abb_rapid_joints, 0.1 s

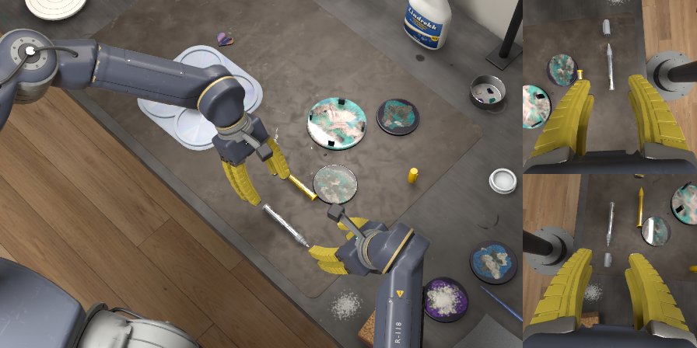R joints -1 47 7 112 -134 100 -78, 464 -395 109, 29 53 -80, 88 -48 0, 57. L joints 85 -7 -117 65 -65 53 -79, 547 -237 107, -24 -46 -86, -88 47 0, 60. Camera -208 -490 1634, 45 16 -88, 29 -96 -2
T_ROB_R: MoveAbsJ [-1.5,46.8,7.1,112.1,-133.6,100.2,-77.7], vmax, fine, tool0;
T_ROB_R: g_MoveTo 57.5;
T_ROB_L: MoveAbsJ [85.0,-7.1,-117.3,64.6,-65.5,53.3,-79.4], vmax, fine, tool0;
T_ROB_L: g_MoveTo 60.0;

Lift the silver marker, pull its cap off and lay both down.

T_ROB_R: MoveAbsJ [-2.3,49.0,9.2,112.9,-131.3,101.5,-78.2], vmax, fine, tool0;
T_ROB_R: g_MoveTo 97.8;
T_ROB_L: MoveAbsJ [87.0,-5.3,-116.6,66.6,-65.2,54.5,-79.6], vmax, fine, tool0;
T_ROB_L: g_MoveTo 100.3;
